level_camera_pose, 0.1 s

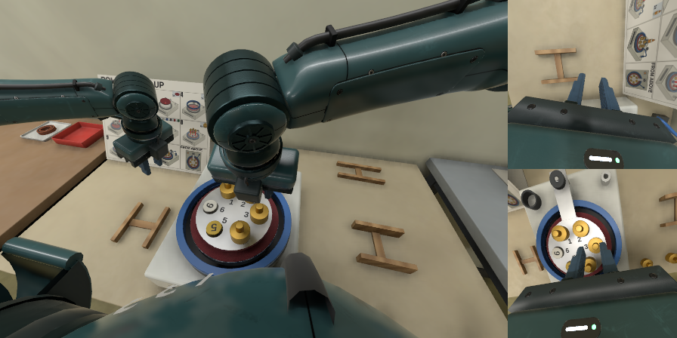R 7 266 212, 7 94 33, 98 0 -21, 27. L -263 332 345, -30 94 17, 46 -1 89, 27. Base. Head 12 45. Camera 1266, 0 71 71, 100 0 0
R502567303507594533598500479027 L434583336470594517546499589027 B500500500 E500500

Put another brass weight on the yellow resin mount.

B500511500
